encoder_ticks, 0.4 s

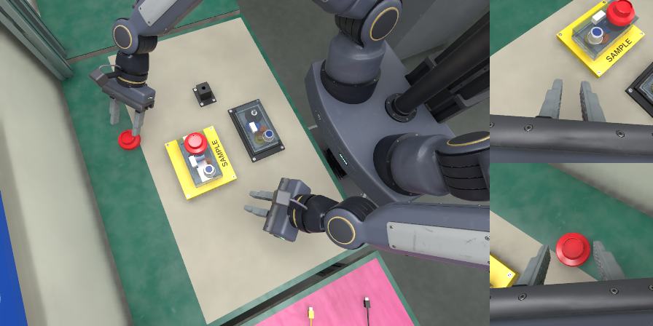R joints 2 53 -21 74 51 36 89, 679 -248 66, 50 38 -78, 60 -80 0, 56. L joints 1 27 9 124 85 5 50, 470 73 123, 46 -48 -74, -73 -69 0, 23. Torso joints 499. Camera 562 127 687, -19 -24 -95, -91 42 7
2073,2646,1811,2884,2624,2454,3064,56,2065,2355,2149,3455,3014,2105,2617,23,499

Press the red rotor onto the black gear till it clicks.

2076,2660,1816,2873,2628,2449,3062,56,2064,2356,2148,3455,3012,2106,2619,23,499
